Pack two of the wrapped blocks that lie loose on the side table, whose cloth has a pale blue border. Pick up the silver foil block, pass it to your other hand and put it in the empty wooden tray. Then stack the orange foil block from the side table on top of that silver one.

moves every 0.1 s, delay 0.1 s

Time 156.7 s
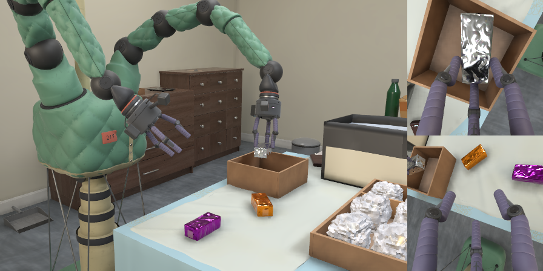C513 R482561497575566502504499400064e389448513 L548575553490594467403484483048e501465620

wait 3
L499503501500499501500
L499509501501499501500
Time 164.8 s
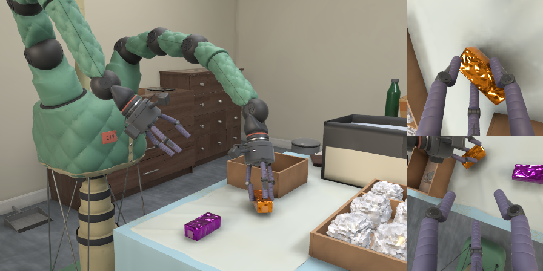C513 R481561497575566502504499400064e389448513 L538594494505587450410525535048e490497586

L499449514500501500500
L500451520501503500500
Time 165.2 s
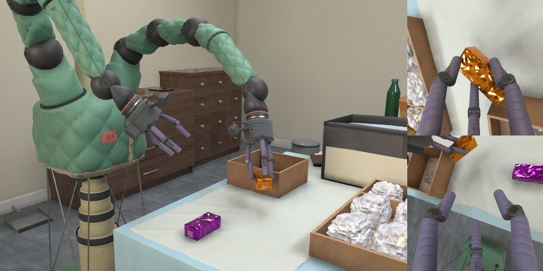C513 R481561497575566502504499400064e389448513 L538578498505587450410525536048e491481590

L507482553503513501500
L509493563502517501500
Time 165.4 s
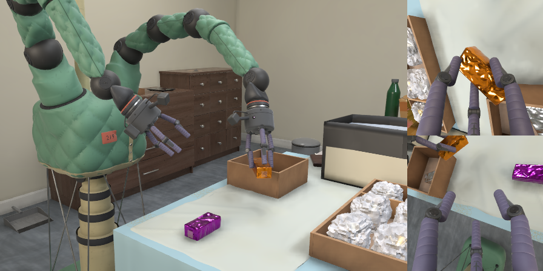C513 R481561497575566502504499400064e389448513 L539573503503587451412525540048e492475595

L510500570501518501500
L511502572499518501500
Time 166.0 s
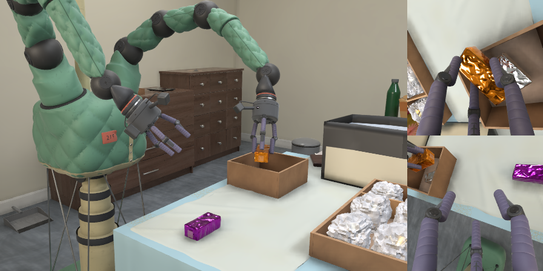C513 R481561497575566502504499400064e389448513 L543572535488587453426524563048e500468614

L502499519499505500500
L500499509
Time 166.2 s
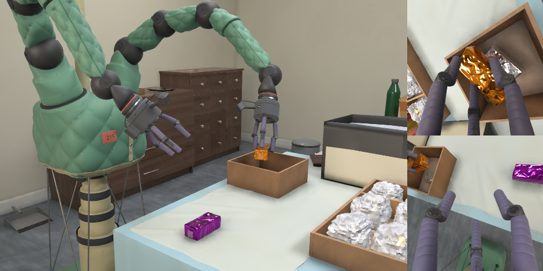C513 R482561497575566502504499400064e389448513 L545573542486587452429525566048e501467619

hold
hold
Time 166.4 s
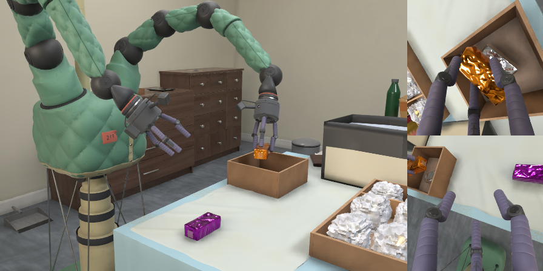C513 R482561497575566502504499400064e389448513 L545573544485586452430525567048e501467620

hold
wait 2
L498498500
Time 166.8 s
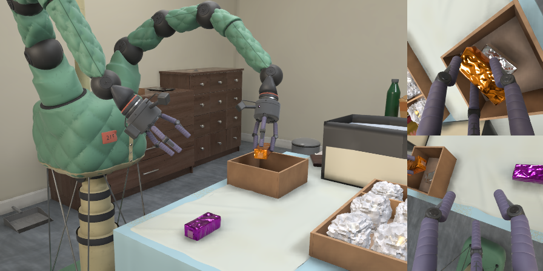C513 R482561497575566502504499400064e389448513 L545573544485587452431525568048e501468620

hold
hold
L499498500
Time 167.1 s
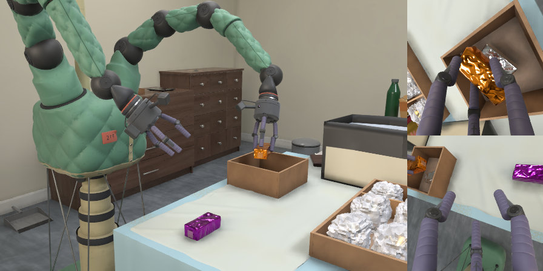C513 R482561497575566502504499400064e389448513 L545573544485587452431525568048e501467620

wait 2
L499501501499499500500
L499505501
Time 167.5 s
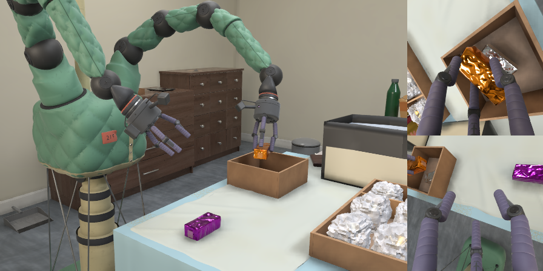C513 R482561497575566502504499400064e389448513 L545573544485587452431525568048e501467620

L499512502498498500500
L499517501498498500500
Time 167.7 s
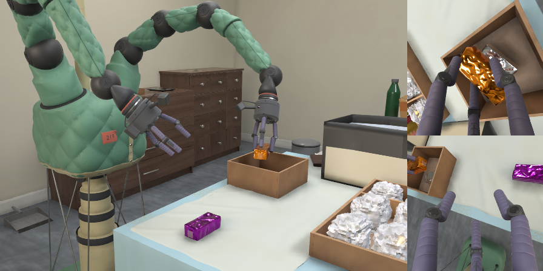C513 R482561497575566502504499400064e389448513 L545574544485586452430525567048e501468620

L499521502498498500500
L499523502498498500500
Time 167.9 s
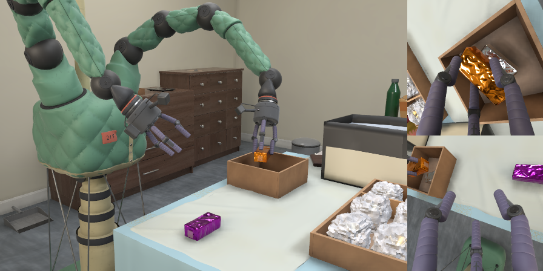C513 R482561497575566502504499400064e389448513 L545577544485586451429526566048e502470620

L500522502498498500500
L499521501e508518496
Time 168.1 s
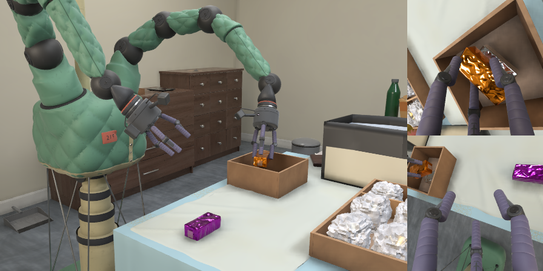C513 R482561497575566502504499400064e389448513 L545581544486585450429527565048e503472620

L499517500
L499513500
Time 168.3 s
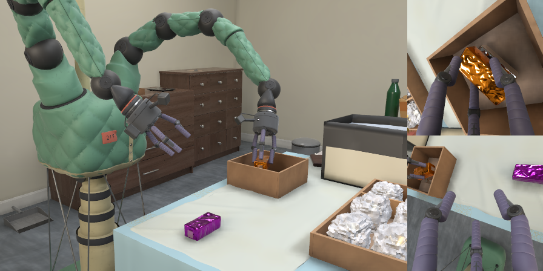C513 R482561497575566502504499400064e389448513 L545585544486585449428527564048e503475619

L499507501
L499503501
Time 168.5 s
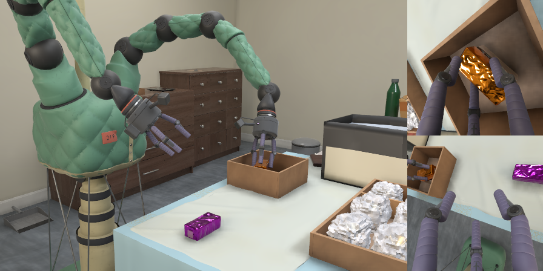C513 R482561497575566502504499400064e389448513 L545587544486585449428527564048e504477619

hold
hold
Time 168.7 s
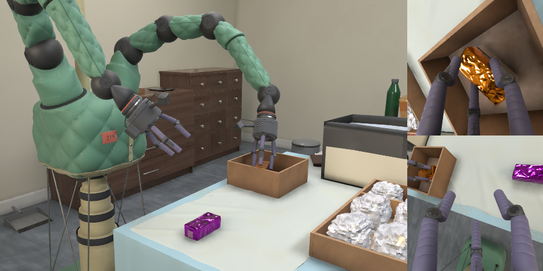C513 R482561497575566502504499400064e389448513 L545588544486585448428527564048e505477619

hold
L499499501500500500516
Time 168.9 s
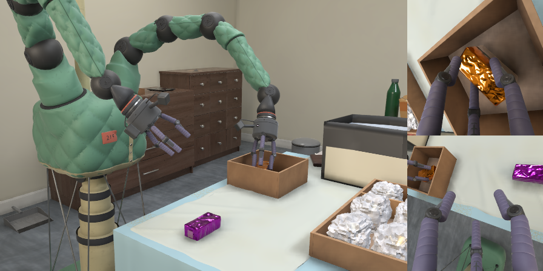C513 R482561497575566502504499400064e389448513 L545589544486585449428527564048e505477619

hold
hold
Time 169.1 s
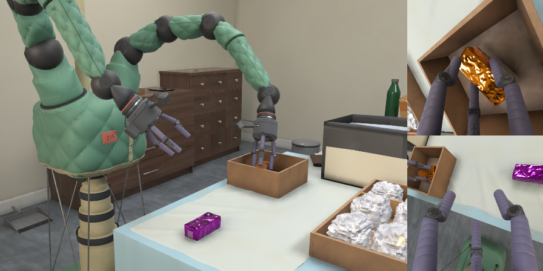C513 R482561497575566502504499400064e389448513 L545589544486585449428527564048e505477619

hold
hold
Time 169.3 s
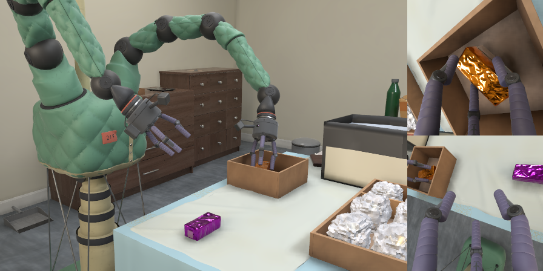C513 R482561497575566502504499400064e389448513 L544589544486585449428527564063e505477619

hold
L499497500
L499492500
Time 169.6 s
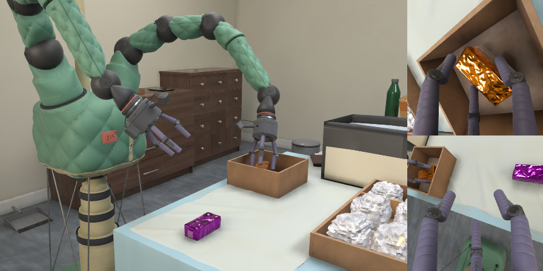C513 R482561497575566502504499400064e389448513 L544589544486585449428527564064e505477619

L499485500
L500476501
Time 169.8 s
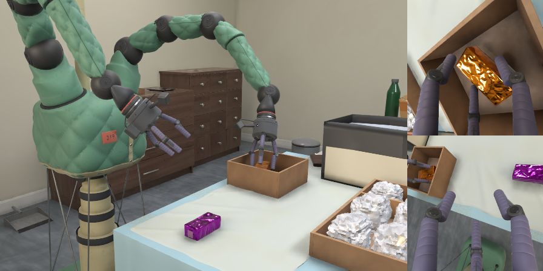C513 R482561497575566502504499400064e389448513 L544588544486585449428527564064e505477619

L499470502
L498468508501500499500
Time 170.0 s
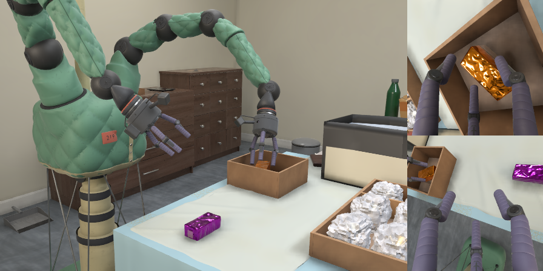C513 R482561497575566502504499400064e389448513 L545584544487585449428527564064e504475619

L497471516502499498528
L496476532503498496500
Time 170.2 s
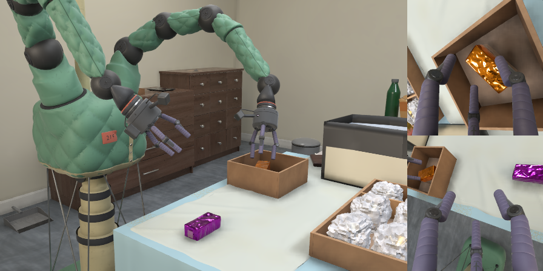C513 R482561497575566502504499400064e389448513 L545579545487585449428528564064e503471620

L496481548504496493500
L495483564506495490500
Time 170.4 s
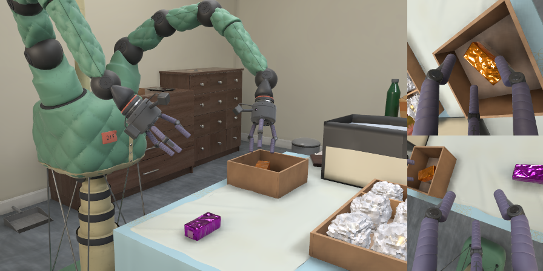C513 R482561497575566502504499400064e389448513 L544575550490586450428528563065e502466623

L494484572506495489500
L493485568506495489500
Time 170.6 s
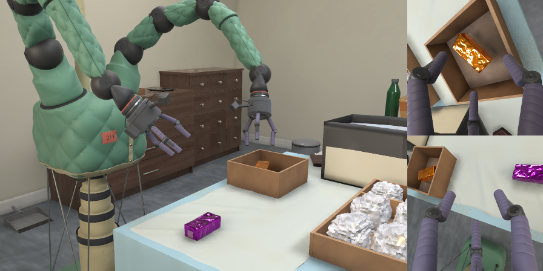C513 R482561497575566502504499400064e389448513 L543573561497588453428530562091e499459630

L494487559505495491500
L496491541504497493500
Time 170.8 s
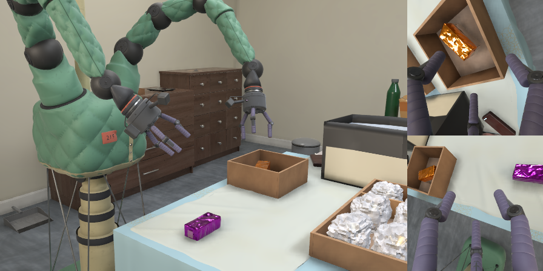C513 R481560497575566502504499400064e389448513 L542570572504589456428533561092e496452637

L497494525503498496500
R499499500 L498497512
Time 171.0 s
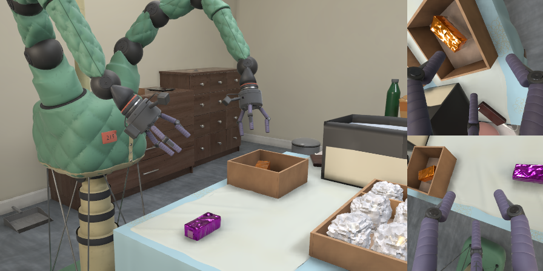C513 R481560497575566502504499400064e389448513 L541569579508590457428535560092e493448642

hold
hold
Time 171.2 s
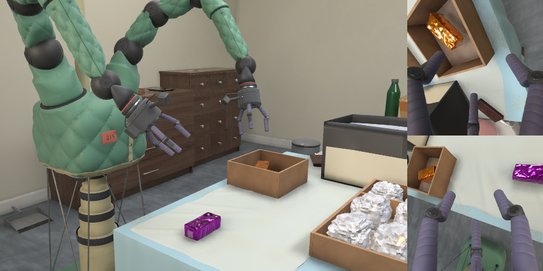C513 R482561497575566502504499400064e389448513 L541569581509590458428535560092e493447643

hold
hold
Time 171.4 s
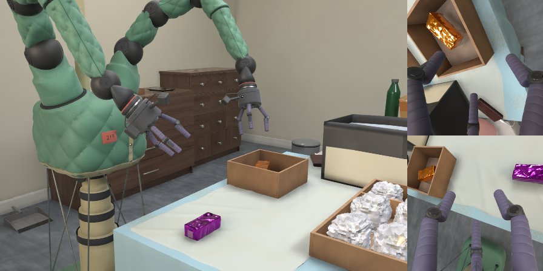C513 R481561497575566502504499400064e389448513 L541569581509591459428535560092e492447643

hold
hold
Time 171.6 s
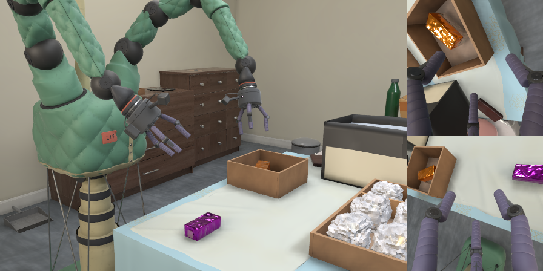C513 R481561497575566502504499400064e389448513 L541569581509591459428534560092e492447643

hold
hold
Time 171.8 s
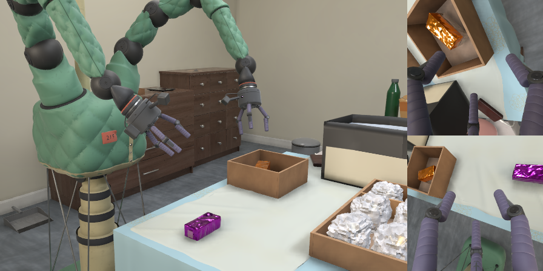C513 R481561497575566502504499400064e389448513 L541569581509591459428534560092e492447643

hold
hold
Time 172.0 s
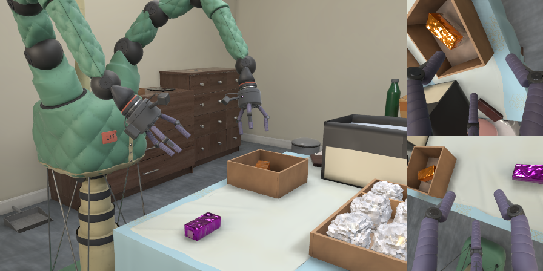C513 R481561497575566502504499400064e389448513 L541569581509591459428534560092e492447643

done
